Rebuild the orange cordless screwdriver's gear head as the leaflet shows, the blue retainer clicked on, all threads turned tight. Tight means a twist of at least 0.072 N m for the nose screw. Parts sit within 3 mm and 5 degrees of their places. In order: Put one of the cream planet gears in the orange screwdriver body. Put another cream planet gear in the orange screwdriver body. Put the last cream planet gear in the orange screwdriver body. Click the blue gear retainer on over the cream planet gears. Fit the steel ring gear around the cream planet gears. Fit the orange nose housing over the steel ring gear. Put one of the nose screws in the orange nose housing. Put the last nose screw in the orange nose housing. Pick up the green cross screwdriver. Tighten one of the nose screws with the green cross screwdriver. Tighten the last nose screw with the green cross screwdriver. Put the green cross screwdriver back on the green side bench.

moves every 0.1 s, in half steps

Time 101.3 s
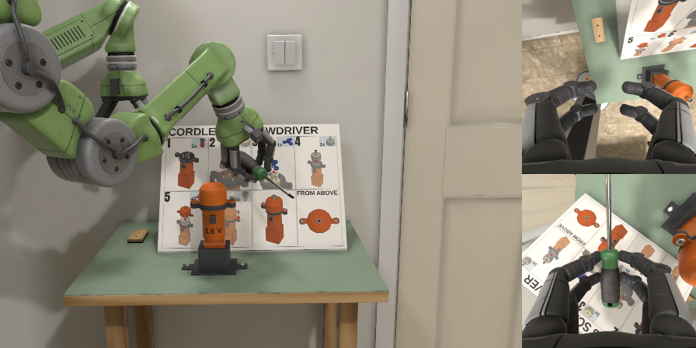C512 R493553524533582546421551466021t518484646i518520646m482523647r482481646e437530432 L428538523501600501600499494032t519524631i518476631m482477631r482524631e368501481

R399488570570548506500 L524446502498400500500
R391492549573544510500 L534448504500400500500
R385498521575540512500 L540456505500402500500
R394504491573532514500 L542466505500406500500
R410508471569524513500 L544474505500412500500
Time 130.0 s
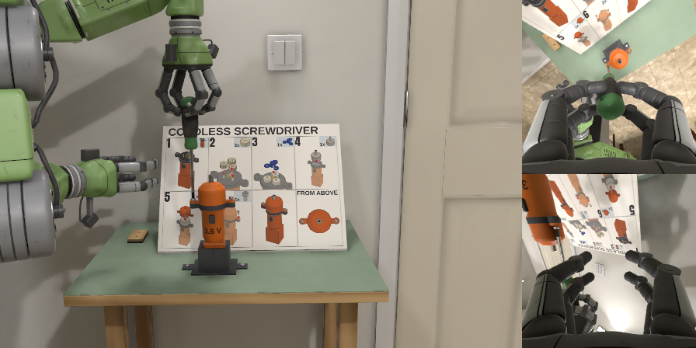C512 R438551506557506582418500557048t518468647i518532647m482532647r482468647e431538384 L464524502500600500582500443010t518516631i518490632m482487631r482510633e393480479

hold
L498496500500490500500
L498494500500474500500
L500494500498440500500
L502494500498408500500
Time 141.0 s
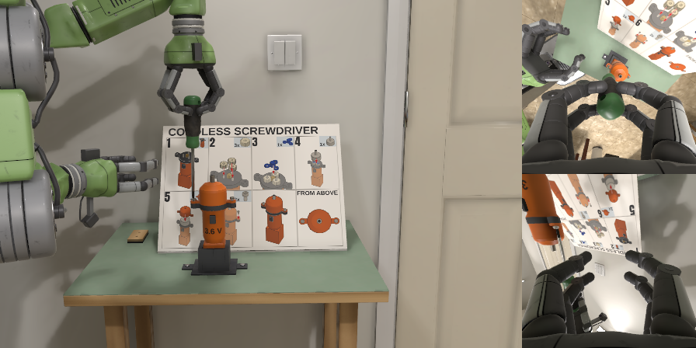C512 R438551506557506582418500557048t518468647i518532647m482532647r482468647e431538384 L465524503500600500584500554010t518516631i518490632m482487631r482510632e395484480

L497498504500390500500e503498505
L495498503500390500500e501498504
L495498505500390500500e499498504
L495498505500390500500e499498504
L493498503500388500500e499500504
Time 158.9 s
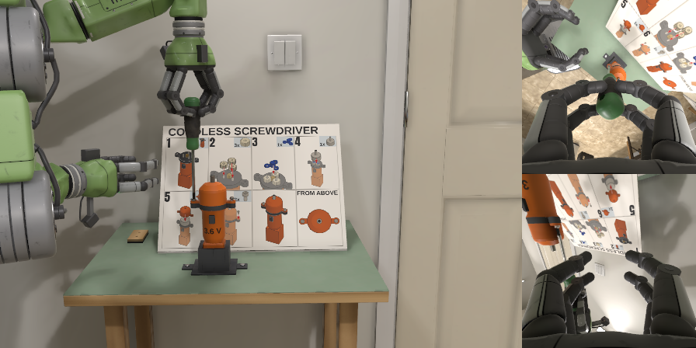C512 R438551506557506582418500557048t518468647i518532647m482532647r482468647e431538384 L465524504499600500574501568009t520514630i518489632m482488631r482510632e394480480

L496494501502452500500
L495496503502414500500
L495500503500394500500
L495500503500390500500t498487490i500522484e503512505
L493500503500388500500e500502502
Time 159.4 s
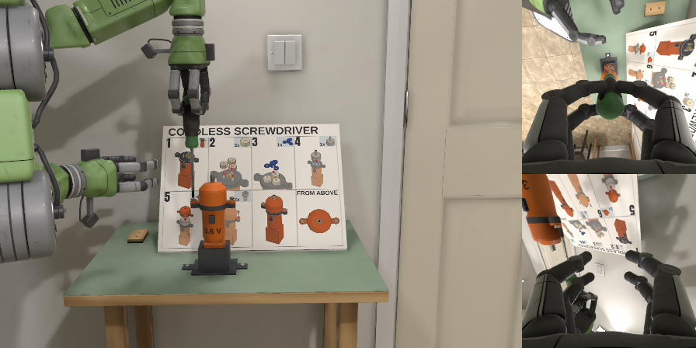C512 R438551506557506582418500557048t518468647i518532647m482532647r482468647e431538384 L464524505500600500502500600010t519515631i518489632m482487631r482510633e395484481

L492500501502388500500e498500500
L492500501500388500500e498502500
L494498499500388500500m501519487r501482487e498502500
L492498499500388500500e498500500
L492498497500390500500e496500499
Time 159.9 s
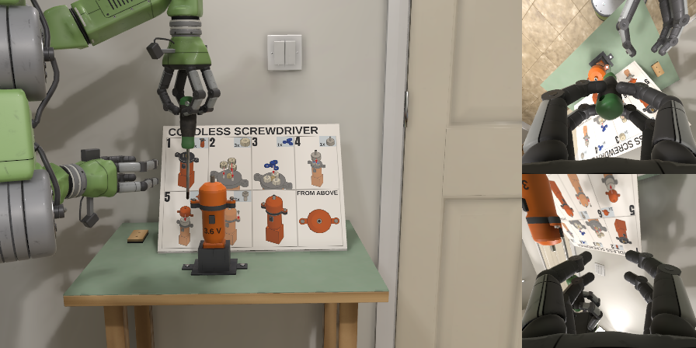C512 R438551506557506582418500557048t518468647i518532647m482532647r482468647e431538384 L463524505499600500417499556011t518516630i518489632m482487632r482510633e394484481

L492498497500390500500e496498499
L494498497500388500500e496498499
L495498495500388500500e498500498
L495498495500388500500e498502498
L495498495500388500500e498504498
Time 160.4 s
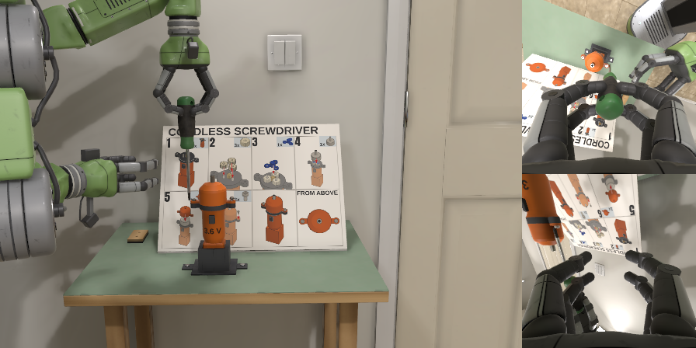C512 R438551506557506582418500557048t518468647i518532647m482532647r482468647e431537384 L462524504499600500408499460011t518516630i518489632m482487632r482510633e393484480

L497498495500396500500t500485491e498502498
L497502495500434500500
L496506497500474498500e498504498
hold
L498500500500500500500
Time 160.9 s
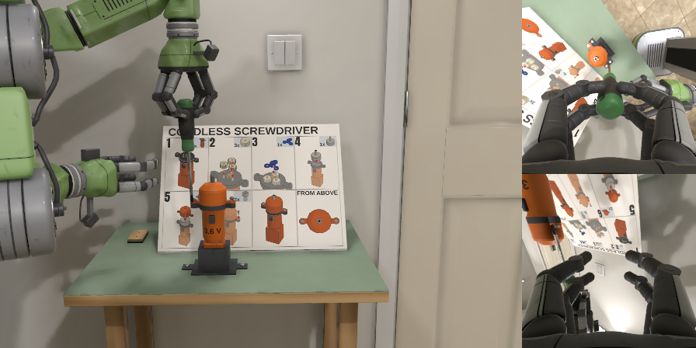C512 R438551506557506582418500557048t518468647i518532647m482532647r482468647e431537384 L462525503500600500431500428011t518516631i518489632m482487632r482510633e392485480

hold
hold
L498498502500544500500
L497498504500590498500
L497498504500612498500
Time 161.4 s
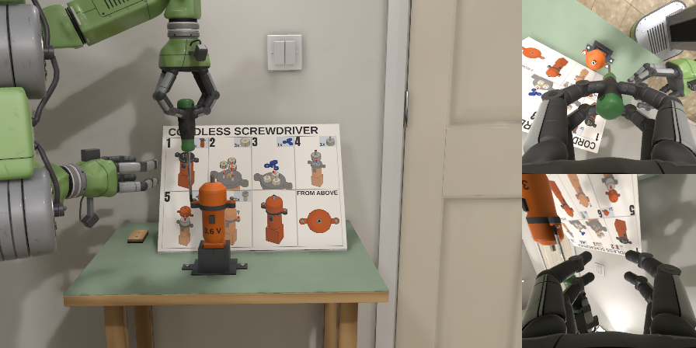C512 R438551506557506582418500557048t518468647i518532647m482532647r482468647e431537384 L462525504500600500408500461011t518516630i518489632m482487632r482510633e392483480

L497498504500612500500
L500498502500612500500e504490503
L502498502500612500500e506498503
L502498500500612500500i500521485m500520486
L502498500500614500500e504494501
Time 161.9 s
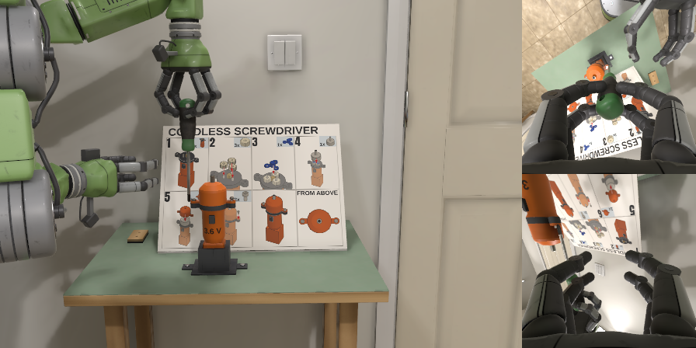C512 R438551506557507582418500557048t518468647i518532647m482532647r482468647e431538384 L463525505499600500418500557011t518516631i518489632m482487632r482510633e392481480

L502498498500614500500e504502501
L502498498500612500500e504504501
L502496498500612498500e504498501
L502500498500612500500e502498500
L501498496500614500500e502500500
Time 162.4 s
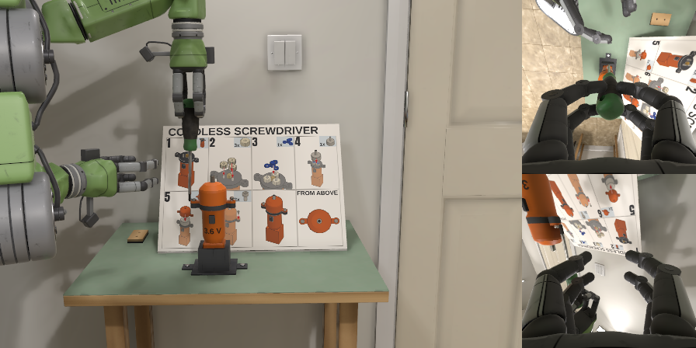C512 R438551506557506582418500557048t518468647i518532647m482532647r482468647e431538384 L464525505499600500505500600011t518516631i518489632m482487632r482510633e394480480

Re500500500 L501498494500614500500e504504499
L501498494500612498500
Re500498500 L499498494500612498500e500500498
L497498493500614498500e498504498
L497498495500614498500t500486492r500481486e498504498
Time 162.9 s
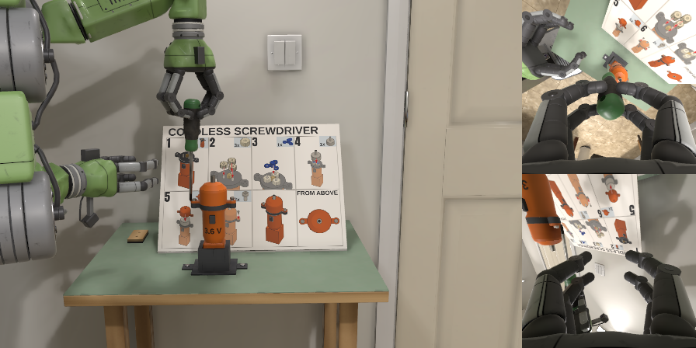C512 R438551506557506582418500557048t518468647i518532647m482532647r482468647e431538384 L465525504500600500587500549011t518516631i518490632m482488632r482510633e394481480

L497498495500612498500e496500499
L495498495500614500500e496502499
L495500495500614500500e496504499
L495500495500612500500e496504499
L492498497498612498500e494502499
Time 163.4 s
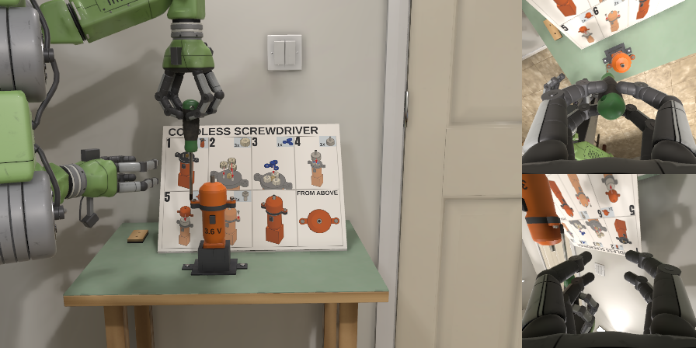C512 R438551506557506582418500557048t518468647i518532647m482532647r482468647e431538384 L464525503499600500587501451010t518516631i518490632m482488631r482510633e393481479

L492496497498614498500e496502499
L492498499500614500500e496502499
L492500499500606500500e500500500
L494498499500568500500e500498500
hold
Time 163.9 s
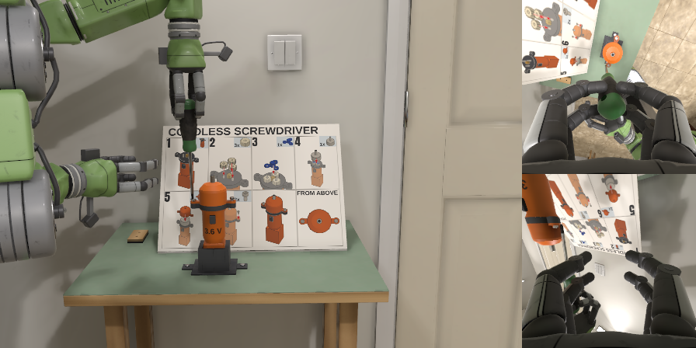C512 R438551506557506582418500557048t518468647i518532647m482532647r482468647e431538384 L463525503499600500525501403010t518516631i518490632m482488631r482510633e392481479

hold
L498498500498500498500
hold
hold
L498498498500500500500
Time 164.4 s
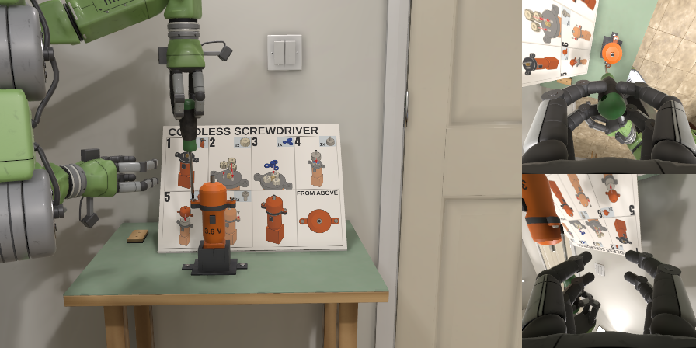C512 R438551506557506582418500557048t518468647i518532647m482532647r482468647e431538384 L463525503500600500525500403010t518516631i518490632m482488631r482510633e392481479

hold
hold
L498498500498494500500i500521486r500480485
L498498500498488500500
L496498499500490500500
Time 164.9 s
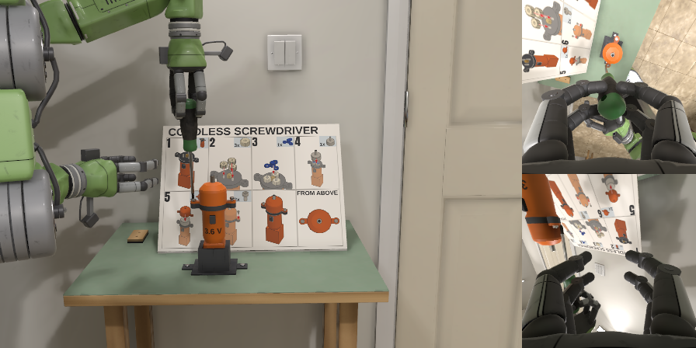C512 R438551506557506582418500557048t518468647i518532647m482532647r482468647e431538384 L463525503500600500530500405010t518516631i518490632m482488631r482510633e392481479

L496496497
L496490497
L498486500
L498480500
L496476499500498500500
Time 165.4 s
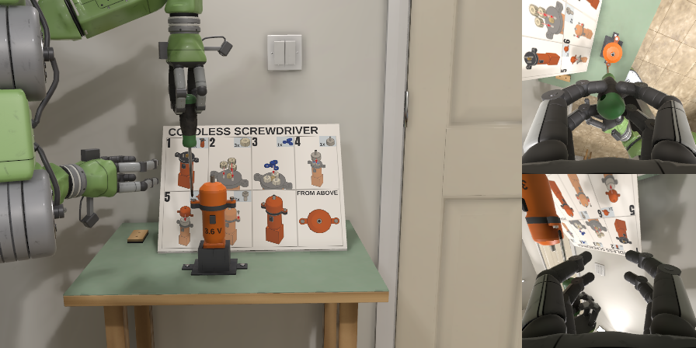C512 R438551506557506582418500557048t518468647i518532647m482532647r482468647e431538384 L463522502499600500530500405010t518516631i518490632m482488631r482510633e392479479

L498478500500484500500
L498486500500464500500
L496494499500438500500
L496496499500416498500
L496496499500404500500
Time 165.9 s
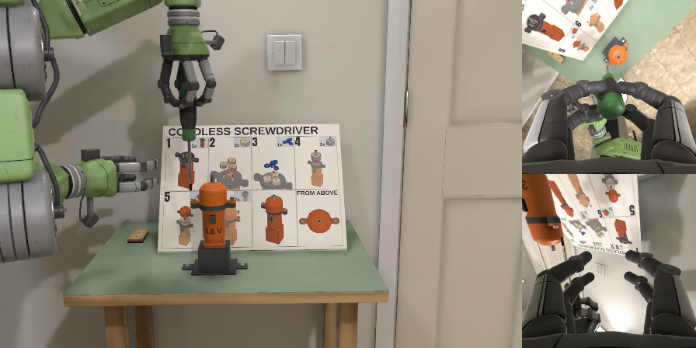C512 R438551506557506582418500557048t518468647i518532647m482532647r482468647e431538384 L463520503500600500572500431010t518516631i518490632m482488631r482510633e393480479

L498494500500402500500e506506501
L498492500500400500500
Re500502500 L498494500500400500500e500494500
L498494500500402500500
L496494499500402500500e502496500
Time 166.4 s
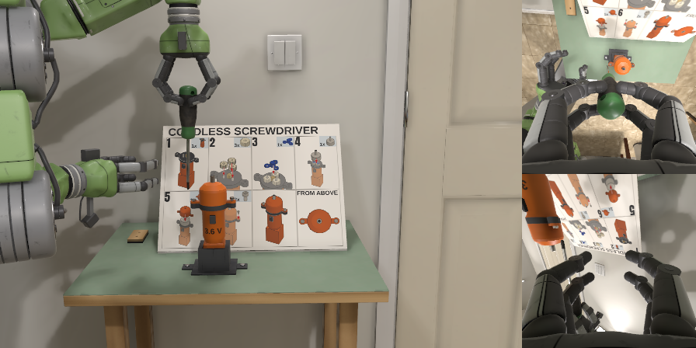C512 R438551506557506582418500557048t518468647i518532647m482532647r482468647e431538384 L463519503500600500599500513010t518516631i518490632m482488631r482510633e394481480

L496494499500400500500e502496500
L496494499500400500500e502494500
L496496499500400500500e504498501
L498494500500402500500e504498501
L498494500500400500500e504496501
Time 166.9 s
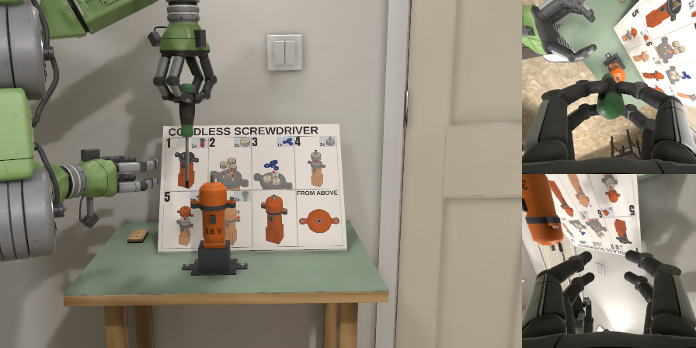C512 R438551506557506582418500557048t518468647i518532647m482532647r482468647e431537384 L463518503500600500552500585010t518516631i518490632m482488631r482510633e394480480

L498494500500402500500e502494500
L496494499500402500500e502496500
L496494499500400500500e504498501
L496494499500400500500e504498501
L498494500500402500500e504496501
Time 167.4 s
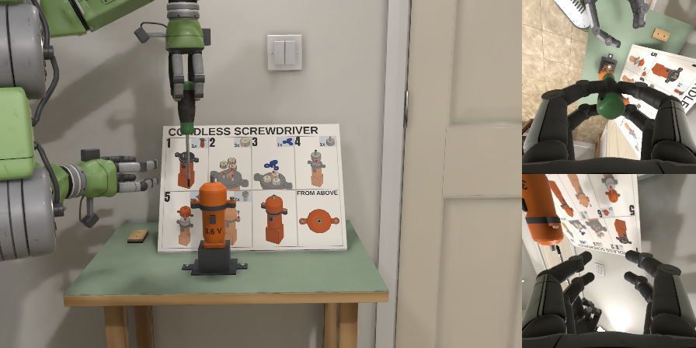C512 R438551506557506582418500557048t518468647i518532647m482532647r482468647e431537384 L463517503500600500466500594010t518516631i518490632m482488631r482510633e394480480

Re500502500 L498494500500402500500e500492500
L498494502500400500500
Re500504500 L496494501500400500500e500498502
L496494499500402500500e502496500
L496494499500402500500e502496500
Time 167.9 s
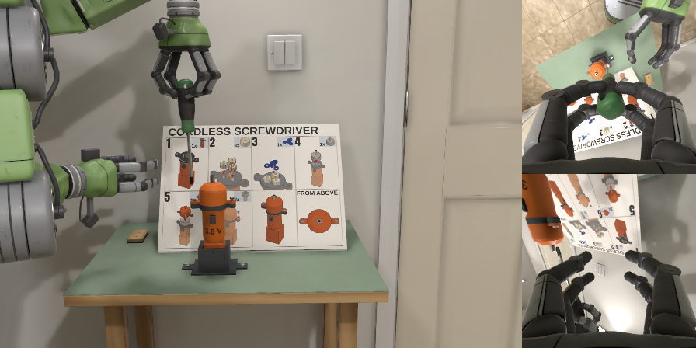C512 R438551506557506582418500557048t518468647i518532647m482532647r482468647e431538384 L463516503500600500406500533010t518516631i518490632m482488631r482510633e394479480

L498494500500400500500e502498500
L498494500500400498500e502498502
L496494499500402498500e502498500
L496494501500402500500e502496502
L496494501500406500500e504496503
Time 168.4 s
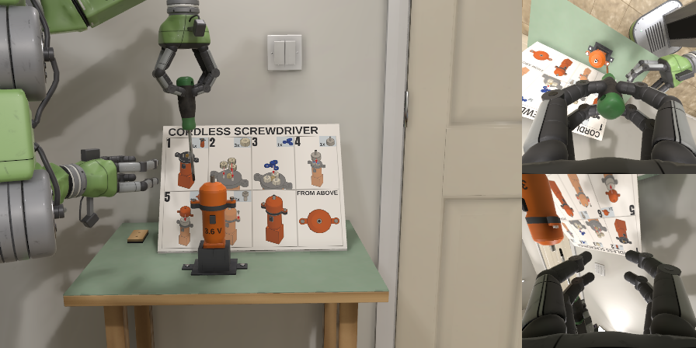C512 R438551506557506582418500557048t518468647i518532647m482532647r482468647e431538384 L463514503500600500415500448010t518516631i518490632m482488631r482510633e394478480

L498494500500424500500e502496502
L498494500500448498500
L496494499500474498500
L496496499500490500500
hold
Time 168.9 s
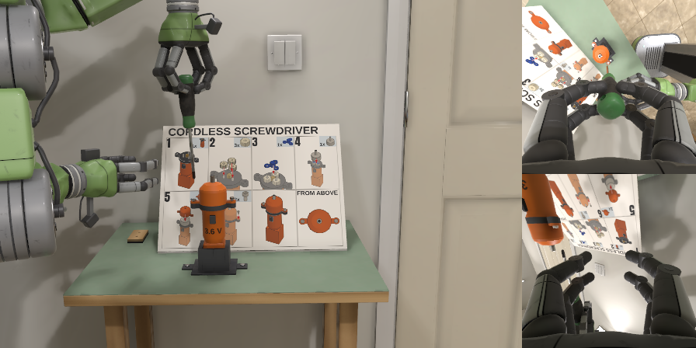C512 R438551506557506582418500557048t518468647i518532647m482532647r482468647e431537384 L463514504500600500436500423010t518516631i518490632m482488631r482510633e394478480

hold
hold
Lm500519487r500480484
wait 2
L496506499
L496516499
L494530497
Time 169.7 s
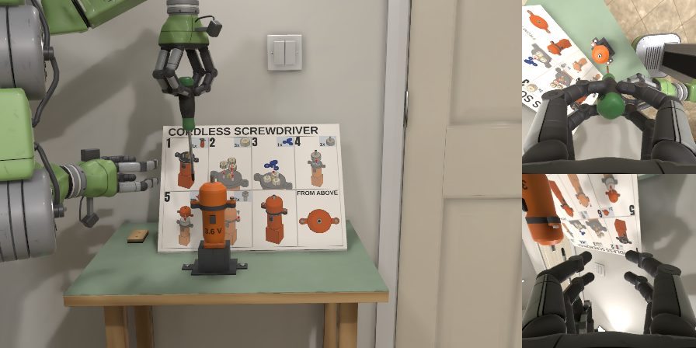C512 R438551506557506582418500557048t518468647i518532647m482532647r482468647e431537384 L463515504500600500436500423010t518516631i518490632m482488631r482510633e394479480

L494536497e494526499
L496532497e494520499
L498522500e496512499
L498512500e496506499
L496506499e496504499
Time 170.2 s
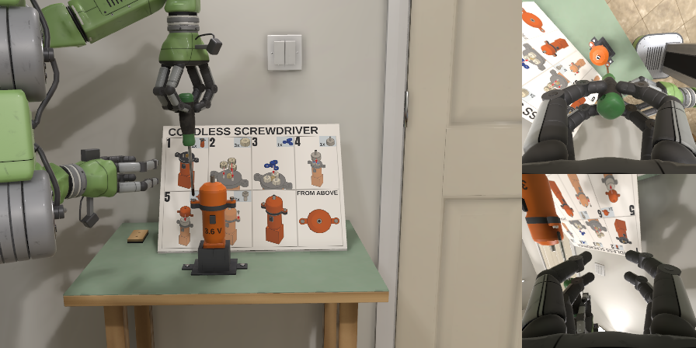C512 R438551506557506582418500557048t518468647i518532647m482532647r482468647e431538384 L463522503500600500436500423010t518516631i518490632m482488631r482510633e393484480

L496502497e498502500
hold
hold
L498498500
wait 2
L498500498498500498500
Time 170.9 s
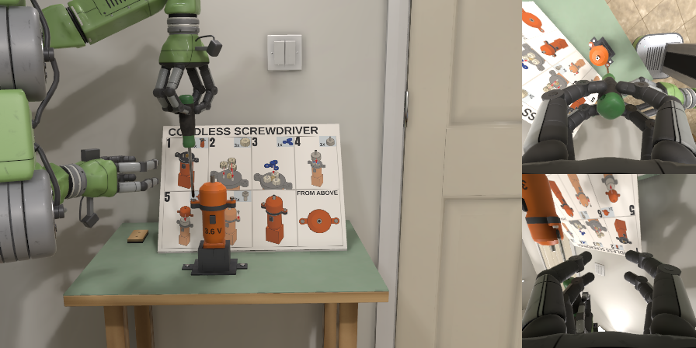C512 R438551506557506582418500557048t518468647i518532647m482532647r482468647e431538384 L463523503500600500436500423010t518516631i518490632m482488631r482510633e393484480

hold
L498502500
hold
L498502500500502500500
L498498500500500500500
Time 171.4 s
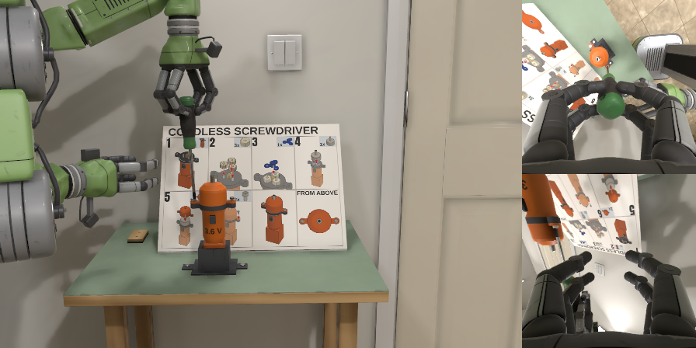C512 R438551506557506582418500557048t518468647i518532647m482532647r482468647e431538384 L463524503501600499436500424010t518516631i518490632m482488631r482510633e393485480

hold
hold
hold
hold
L496500499500512500500
L496502499500524500500
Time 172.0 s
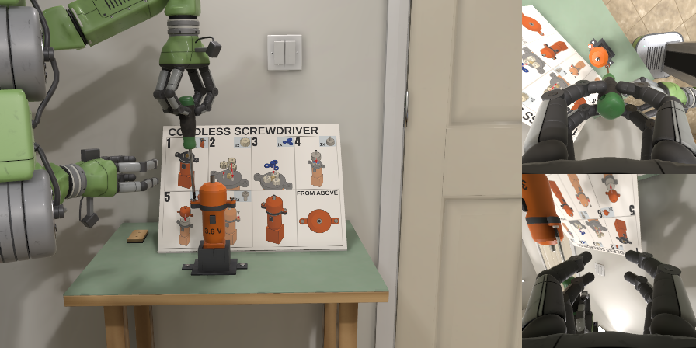C512 R438551506557506582418500557048t518468647i518532647m482532647r482468647e431538384 L463524503500600499432500427010t518516631i518490632m482488631r482510633e393485480

L496504501500544498500
L496502501500560498500
L498500502500568500500
L498502502500568500500
L498502502500568500500
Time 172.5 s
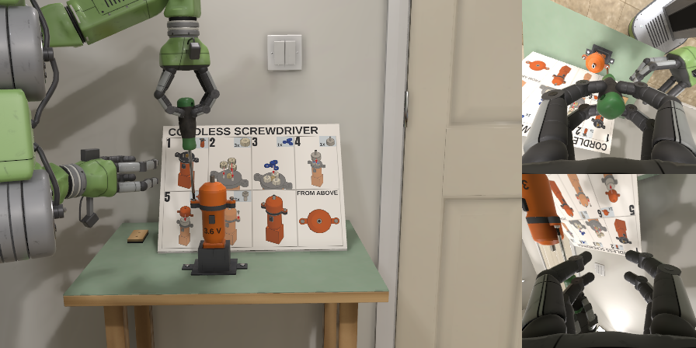C512 R438551506557506582418500557048t518468647i518532647m482532647r482468647e431538384 L463524504501600499404500472010t519516631i518489632m482488631r482510633e392483480

L498498500500500500500
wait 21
Li500521485m500518489
hold
hold
hold
hold
hold
hold
hold
hold
hold
hold
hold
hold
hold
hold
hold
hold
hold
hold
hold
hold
Lt500486491i500521484
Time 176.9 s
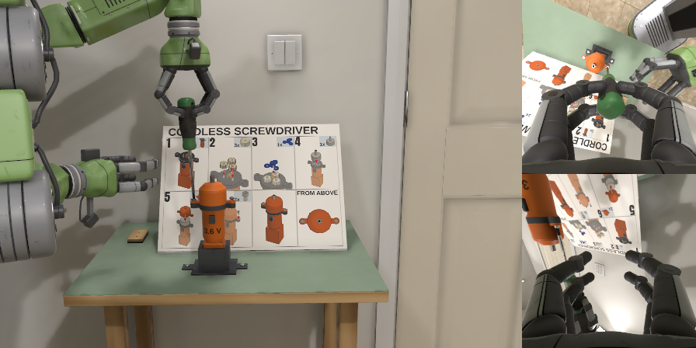C512 R438551506557506582418500557048t518468647i518532647m482532647r482468647e431538384 L463524504501600499406500466010t519516631i518490632m482488631r482510633e393483480

hold
hold
hold
hold
hold
hold
hold
hold
hold
hold
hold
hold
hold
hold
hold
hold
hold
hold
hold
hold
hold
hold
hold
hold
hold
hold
Li500522483m500518490r500480485
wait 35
L498500500500516500500
L498502500500532500500
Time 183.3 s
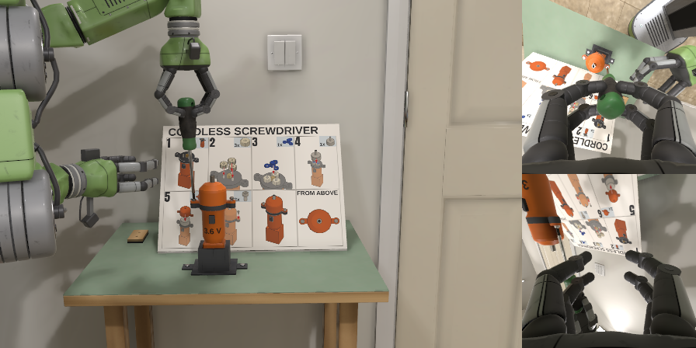C512 R438551506557506582418500557048t518468647i518532647m482532647r482468647e431538384 L463524504501600499405500470010t519515631i518490632m482488631r482510633e393483480

L498502500500538500500
L496502499500538500500
L498502502500540500500i500523482m500516491r500480486
L498502502500538500500
L498498498500486500500
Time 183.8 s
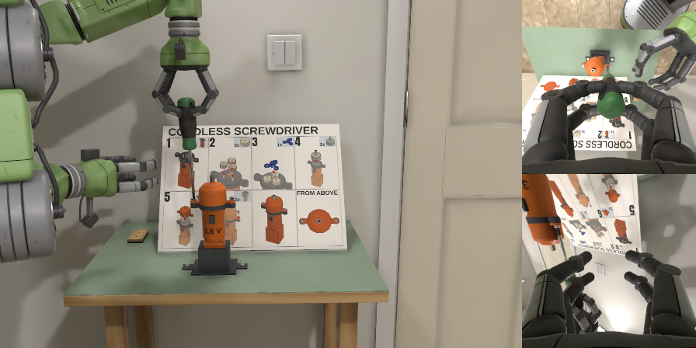C512 R438551506557506582418500557048t518468647i518532647m482532647r482468647e431538384 L463524504500600499400500502010t519515631i518489632m482489631r482510633e392481480

hold
hold
hold
hold
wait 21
Lt499486490i500523480
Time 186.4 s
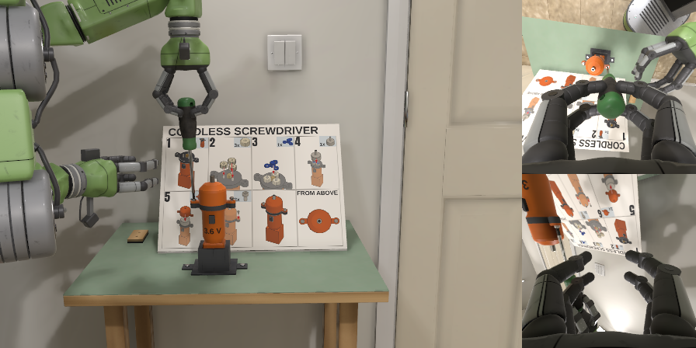C512 R438551506557506582418500557048t518468647i518532647m482532647r482468647e431538384 L463524504500600499401500490010t519515631i518489632m482489631r482510633e393482480

hold
hold
hold
hold
hold
hold
hold
hold
hold
hold
hold
Lm501516491r501481487
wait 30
L496498499498494500500
L496498499498488500500
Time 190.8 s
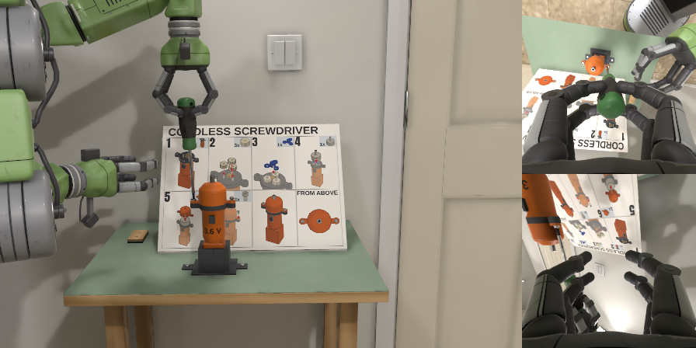C512 R438551506557506582418500557048t518468647i518532647m482532647r482468647e431538384 L463524504500600499401500487010t519515631i518489632m482488631r482510633e393482480

L496498497500490500500i501523480m501516492r501481488
L498496498
L498490498
L498484500
L496476499
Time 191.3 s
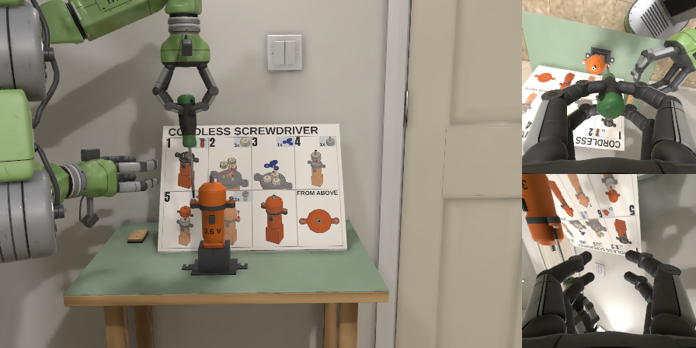C512 R438551506557506582418500557048t518468647i518532647m482532647r482468647e431538384 L463522504500600499401500484010t519515631i518489632m482488632r482510633e393481480

L496466499500498500500i501524480m501516491r501481487
L498448500500492500500
L504432501500486500500i501523479m501516490r501481486
L522418500500474500500
L545418497500464500500
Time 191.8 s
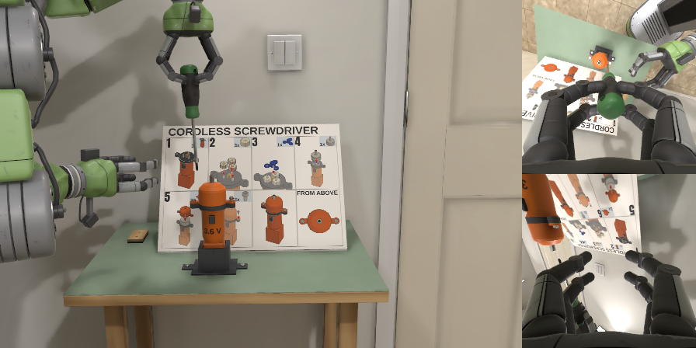C512 R438551506557506582418500557048t518468647i518532647m482532647r482468647e431538384 L466507504500600499405500470010t519516631i518489632m482488632r482510633e396471481

L567458497500460500500i501523480m501516490r501481486
L578506497500460500500
L563536498500460498500
L537542498500460498500e530532503
L512536498500468498500
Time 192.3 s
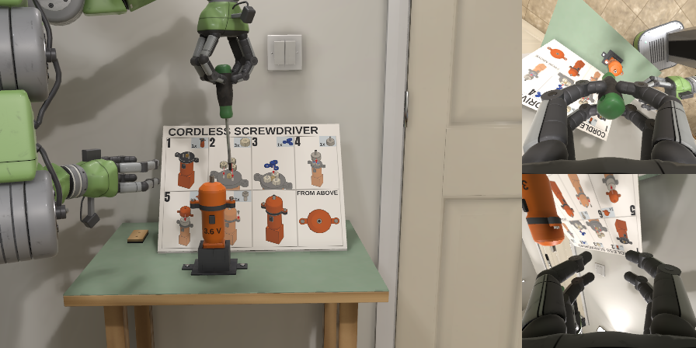C512 R439551506557507582418500557048t518468647i518532647m482532647r482468647e431538384 L481510504499600499421499439010t519516631i518489632m482488632r482510633e411470483

L502524498501478496500
L498512500
L496506499500496498500
hold
L498500500
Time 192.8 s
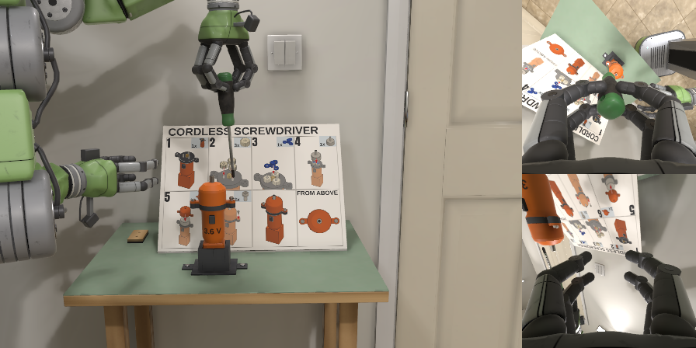C512 R438551506557506582418500557048t518468647i518532647m482532647r482468647e431538384 L482513504500600499426500433010t519516631i518489632m482488632r482510633e411474483

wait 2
Li501523481m501516490r501481486
Li501523481m501516490r501481486
Li501523481m501516490r501481486
Lt499486491i501523481m501516490r501481486
Li501523481m501516490r501481486
Li501523481m501517490r501481486
